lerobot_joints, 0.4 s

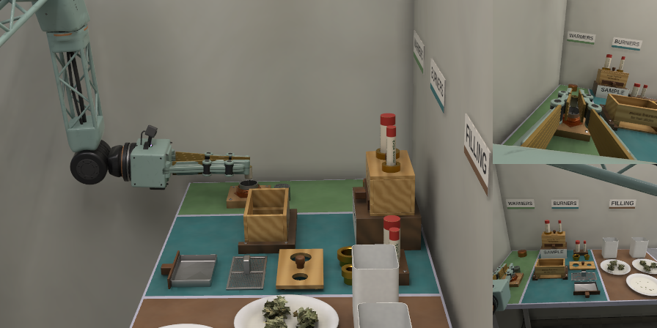R joints 9 70 103 -101 84 -7, 769 -449 88, 6 -100 -7, -100 -6 0, 17. Torso joints 162. Camera -986 -636 706, 94 9 -33, 8 -100 -5
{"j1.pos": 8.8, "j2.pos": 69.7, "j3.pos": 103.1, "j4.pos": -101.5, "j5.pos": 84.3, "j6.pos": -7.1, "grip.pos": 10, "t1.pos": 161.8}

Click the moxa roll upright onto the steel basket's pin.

{"j1.pos": 8.8, "j2.pos": 70.4, "j3.pos": 102.7, "j4.pos": -101.5, "j5.pos": 84.4, "j6.pos": -6.9, "grip.pos": 8, "t1.pos": 161.8}
